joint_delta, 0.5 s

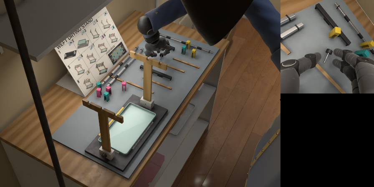R joints 119 39 -141 97 -81 -4 -81, 790 -552 61, 3 -55 -84, -77 -55 33, 29, tips 0 -27 177, 15 25 178, -15 25 178. Torso joints 626. Base. Camera 247 909 1318, 29 -64 -71, -91 -41 0

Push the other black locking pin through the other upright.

R520631553435567646451501t500500500i500500500m500501500 T501 B500500501
